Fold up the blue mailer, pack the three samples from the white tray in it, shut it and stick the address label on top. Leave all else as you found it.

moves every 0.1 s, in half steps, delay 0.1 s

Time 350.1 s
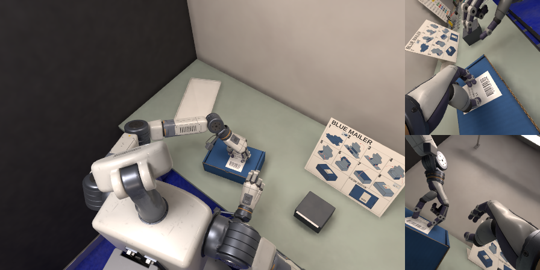C554 R521800403539542582518409538034t515523624i524571625m506571625r490541566l478539559e550782294 L504816439500600500410500543036t516479624i523428625m507428625r490459566l479461560e406751433

R503500501 Lm500499501
L496506498
L492494484
L485482469
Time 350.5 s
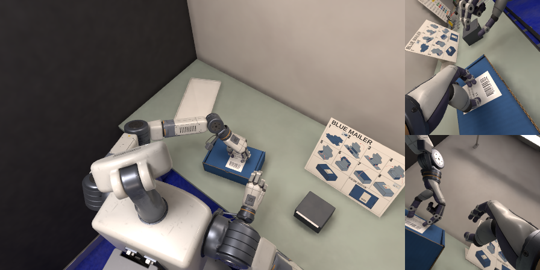C554 R522800402539542582518409538034t515523624i524571625m506571625r490541566l478539559e552780293 L503816438500600500410500543036t515478624i523428625m506428625r490459566l479461560e405751433

L480484458
L480500458
L486518471
L495524489
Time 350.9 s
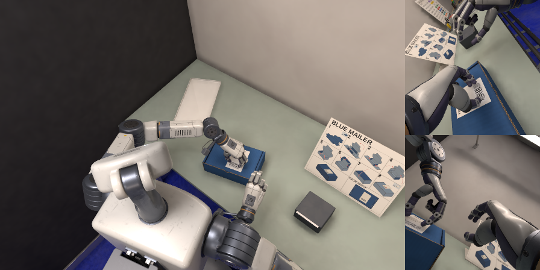C554 R522800402539542582518409538034t515523624i524571625m506571625r490541566l478539559e552780293 L500815430500600501410500543036t515478624i523428625m507427626r490459566l479461560e400751434

L499518498
hold
hold
hold
hold
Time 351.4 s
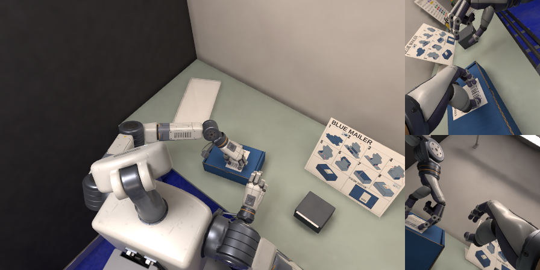C554 R522800402539542582518409538034t515523624i524571625m506571625r490541566l478539559e552780293 L500816430501600501410500543036t515479624i523428625m506428625r490459566l479461560e400752433

hold
Lt500500501
R500500500
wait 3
R537488498t500489500i500511500m500511500 L490470507498498501500t500513499i500489500m499486500
R572476494t500482500i500518500m500518500 L474434512498496501500t501522499i500483500m499477500e466460517
R594468491 L446424528499492498500t500518499m500482499
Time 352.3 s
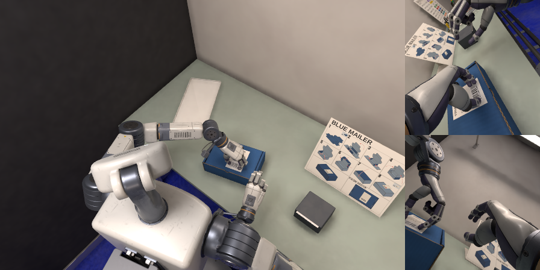C554 R524799402539542582518409538038t515520625i524574626m506574626r490541566l478539559e553779292 L499815430499600500410499543041t515481625i523425625m506424626r490459566l479461560e399751434

R587470491 L419446536500488500500t500507500m500495500
R555480493 L402464544500486500500
R522490497 L399468547500486500500t500498500m500503500
L397472548498486501500e405474486
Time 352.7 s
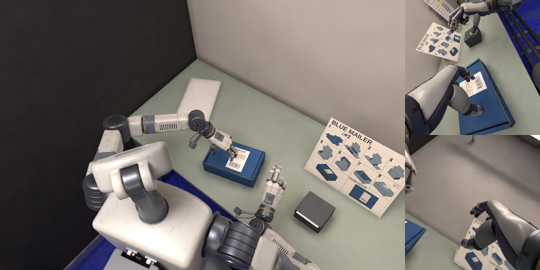C554 R540794400539542582518409538069t515505624i524589625m506589625r490541566l478539559e563767288 L485803437500600501407500536072t515497624i523411625m506409625r490459566l479461560e384743436

L399470547498486501500e410470482
L401470545500486500500e414470477
L401470545500486500500e415470472
L401470545500486500500
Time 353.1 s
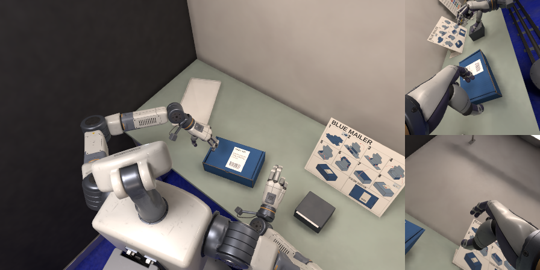C554 R541793400539542582518409538070t515504624i524589625m506589625r490541566l478539559e564767288 L465797446500600500404500527070t515496624i523411625m506411625r490459566l479461560e365738432

L407472544498486501500
L438482529
hold
hold
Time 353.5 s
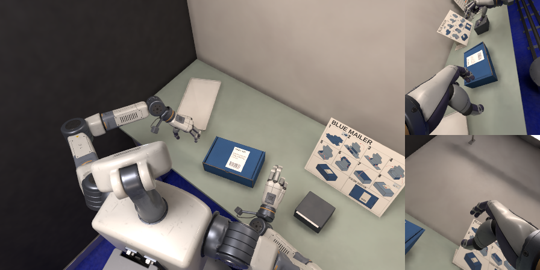C554 R540793400539542582518409538070t515504624i524589625m506589625r490541566l478539559e564767288 L447791454500600500402500518070t515496624i523411625m506411625r490459566l479461560e351733426

hold
hold
hold
R497500499
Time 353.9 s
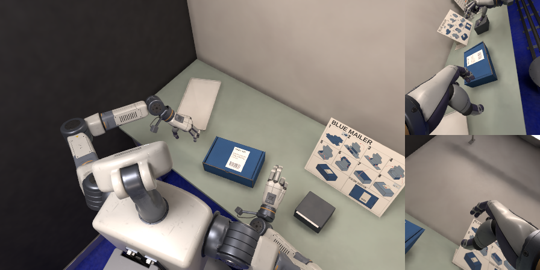C554 R541793400539542582518409538070t515504624i524589625m506589625r490541566l478539559e564767288 L448791454500600500402500518070t515496624i523411625m506411625r490459566l479461560e352733426

hold
L500500500
hold
hold
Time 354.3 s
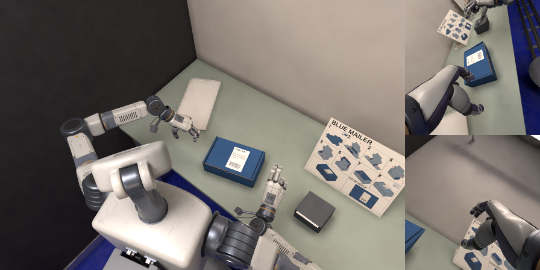C554 R540793400539542582518409538070t515504624i524589625m506589625r490541566l478539559e563767288 L447791454500600500402500518070t515496624i523411625m506411625r490459566l479461560e352733426

hold
hold
hold
hold
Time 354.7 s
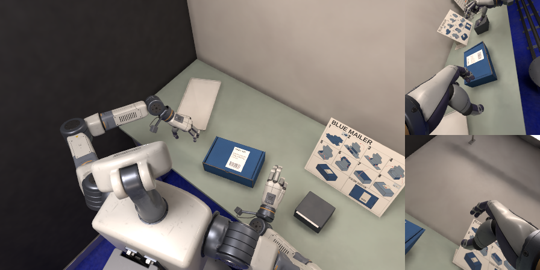C554 R540793400539542582518409538070t515504624i524589625m506589625r490541566l478539559e563767288 L447791454500600500402500518070t515496624i523411625m506411625r490459566l479461560e352733426

hold
hold
hold
hold
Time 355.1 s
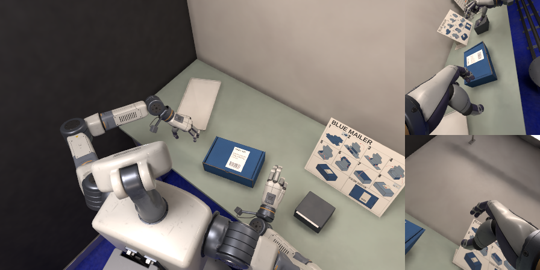C554 R540793400539542582518409538070t515504624i524589625m506589625r490541566l478539559e563767288 L447791454500600500402500518070t515496624i523411625m506411625r490459566l479461560e352733426

done
